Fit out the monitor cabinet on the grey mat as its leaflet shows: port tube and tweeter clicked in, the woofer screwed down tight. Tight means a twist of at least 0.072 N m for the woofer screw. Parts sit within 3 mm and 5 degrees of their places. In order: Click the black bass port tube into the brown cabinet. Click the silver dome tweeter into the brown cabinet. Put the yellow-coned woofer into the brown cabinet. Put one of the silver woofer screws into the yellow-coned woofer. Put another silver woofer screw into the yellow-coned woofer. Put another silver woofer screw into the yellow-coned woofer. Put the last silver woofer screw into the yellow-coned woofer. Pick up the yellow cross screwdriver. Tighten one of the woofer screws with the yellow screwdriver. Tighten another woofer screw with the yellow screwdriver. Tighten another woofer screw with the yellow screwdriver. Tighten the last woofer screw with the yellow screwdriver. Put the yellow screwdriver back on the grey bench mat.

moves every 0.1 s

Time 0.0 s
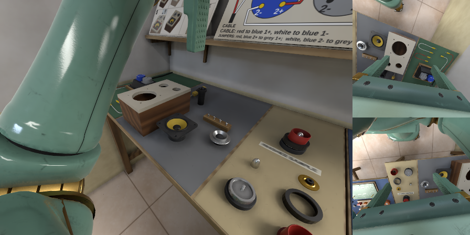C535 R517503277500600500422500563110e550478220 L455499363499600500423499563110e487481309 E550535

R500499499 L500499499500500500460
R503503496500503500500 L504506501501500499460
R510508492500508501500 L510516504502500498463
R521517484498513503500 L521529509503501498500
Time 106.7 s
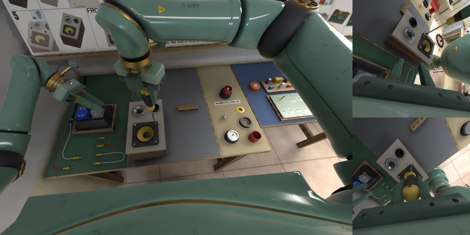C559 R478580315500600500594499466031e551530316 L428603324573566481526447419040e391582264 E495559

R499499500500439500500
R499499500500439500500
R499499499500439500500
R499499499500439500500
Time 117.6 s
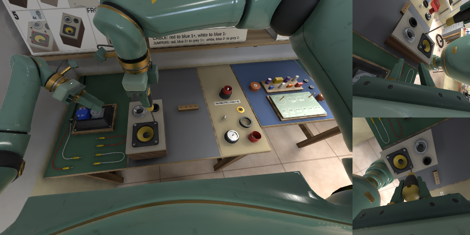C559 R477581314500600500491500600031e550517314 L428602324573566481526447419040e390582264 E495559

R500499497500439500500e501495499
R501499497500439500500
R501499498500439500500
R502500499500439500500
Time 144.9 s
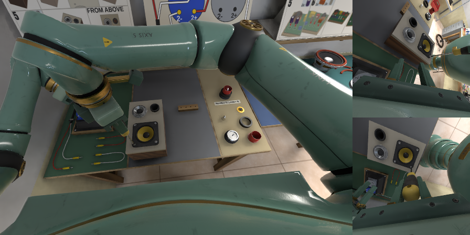C559 R461580292500600500572500431031e530535311 L428603324573566481526447419040e390582264 E495559

R499499500500439500500
R499499500500439500500
R499499500500439500500
R498499500500439501500e499488499
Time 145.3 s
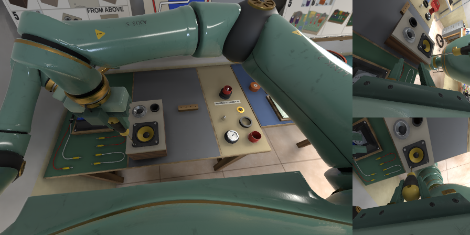C559 R461580292501600500599500513031e530527311 L428603324573566481526447419040e390582264 E495559

R498499499500439501500
R499499499500438500500
R499498498500438500500
R499499498500439500500
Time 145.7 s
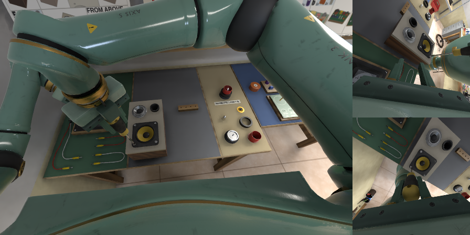C559 R460580292500600500552500586031e530521310 L428602324573566481526447419040e390582264 E495559

R500499498500439500500e499491498
R501499498500439500500
R501500498500439500500
R500499498500439500500
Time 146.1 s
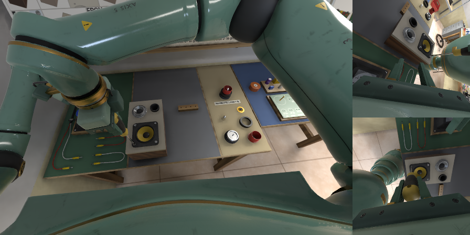C559 R460580291500600500466500594031e530517309 L428602324573566481526447419040e390582264 E495559

R501499498500439500500
R502499498500439500500
R502500498499439500500e502496500
R502501499500439499500
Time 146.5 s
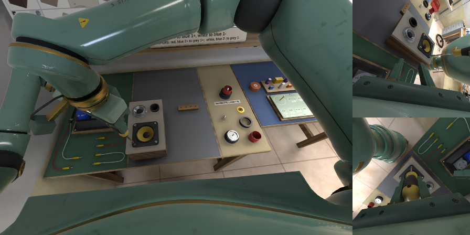C559 R460580290500600500405500532031e530513308 L428602324573566481526447419040e390582264 E495559

R502502499500447499500
R500502499500487500500
R499502500500530500500
R499501501500552500500
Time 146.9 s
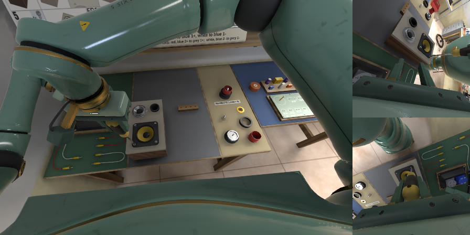C559 R460581290500600500401500511031e529513308 L428603324573566481526447419040e390582264 E495559

R499501501500555500500e501511503
R500501501500556500500
R500501501500557500500
R500501501500557500500
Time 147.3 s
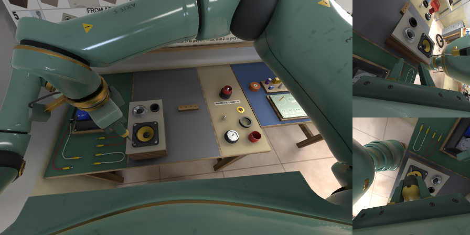C559 R460581291500600500439500579031e530517309 L428603324573566481526447419040e390582264 E495559

R500501501500557499500
R501501501500557499500
R502501501500557500500e501514503
R502501501500557500500
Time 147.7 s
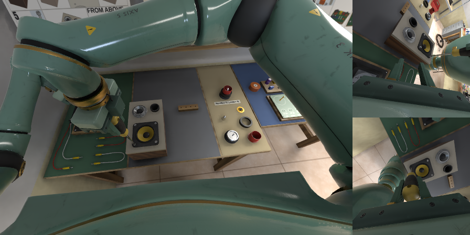C559 R460581292499600500517500599031e530521310 L428603324573566481526447419040e391582264 E495559

R502501501499557499500
R502501501499556499500
R502501500500556499500
R502501499500557499500
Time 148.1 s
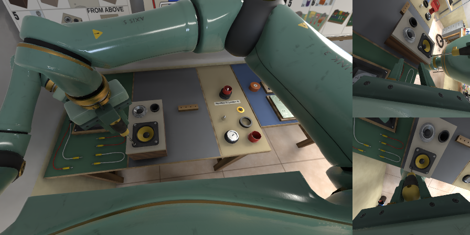C559 R460581292500600501584500555031e530525310 L428603324573566481526447419040e391582264 E495559

R503501499499557500500e501516502
R503501499499557500500
R502501499499557500500
R502501498499557500500
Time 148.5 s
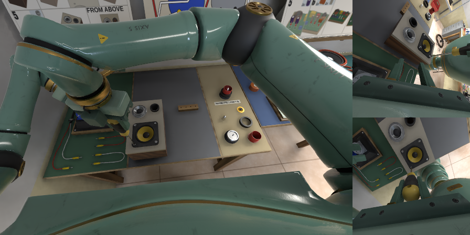C559 R461581292500600501599501486031e531530311 L428602324573566481526447419040e390582264 E495559

R502501498499556500500e498518499
R501501498499556500500
R501501498499557500500
R501501498499557500500
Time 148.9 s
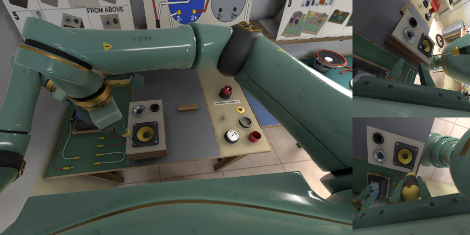C559 R461581292500600501557501418031e530537311 L428603324573566481526447419040e390582264 E495559

R501501498499552500500
R500501498499534500500
hold
hold
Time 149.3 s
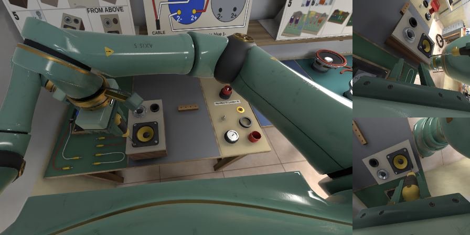C559 R461581291501600500499500400031e529540310 L428603324573566481526447419040e390582264 E495559

hold
R501498499
R501495499499496501500
R501495500499475500500
R500498501500452500500e502488502
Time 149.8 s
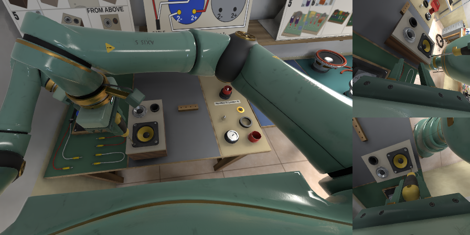C559 R461580291500600499506499400031e530539310 L428603324573566481526447419040e390582264 E495559

R499500501500441500500
R499499501500439501500
R499499501500440501500
R499499500500439500500
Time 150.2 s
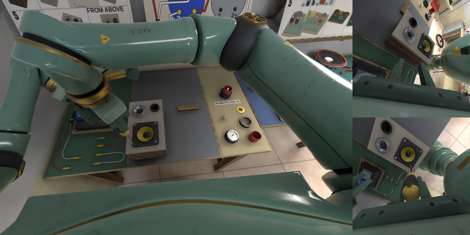C559 R461580292500600500579500438031e531532311 L428602324573566481526447419040e390582264 E495559

R499499500500439500500e499485499
R499499500500439500500
R499499500500439501500
R499499499500439501500
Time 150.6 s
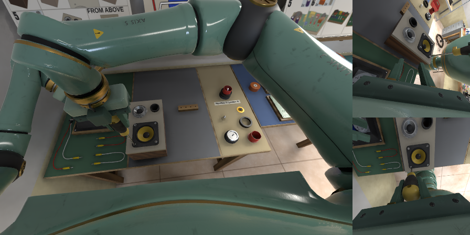C559 R460581292500600500594500533031e530526310 L428603324573566481526447419040e391582264 E495559

R499499499500439500500e498488498
R499499498500439500500
R499499498500439500500
R499499498500439500500
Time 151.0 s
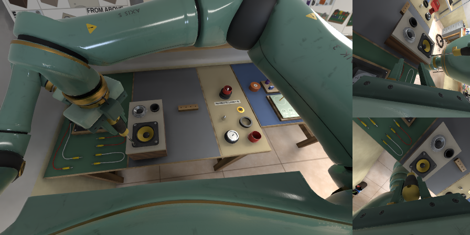C559 R460580291500600500533500594031e530520309 L428603324573566481526447419040e390582264 E495559

R500499498500439500500
R501499498500439500500e501493499
R501499498500439500500
R501500498500439500500
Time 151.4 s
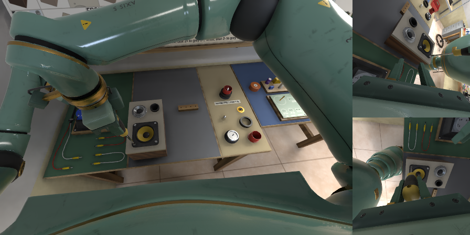C559 R460580291500600500447500585031e530516309 L428602324573566481526447419040e390582264 E495559

R502499498500439500500
R502499498500439500500
R502501499500438499500
R502502499500447499500
